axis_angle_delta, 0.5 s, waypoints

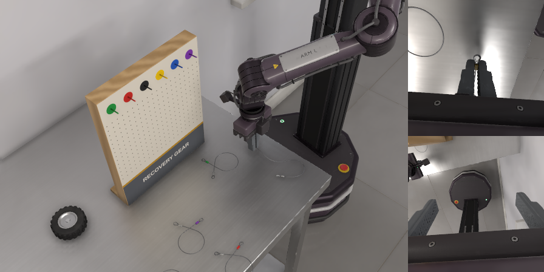R 502 -107 547, 0 0 -100, 0 -100 0, 110. L 493 197 28, -1 7 -100, -99 -14 0, 4. Camera 1099 801 1045, -38 -54 -75, -78 63 -5

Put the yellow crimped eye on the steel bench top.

right position: -0.1 0.1 0.0; rotation: 0.64 -0.76 -0.09 0.1
left position: 0.0 0.1 -1.3; rotation: 0.98 0.18 0.08 1.2; gripper: 0.0
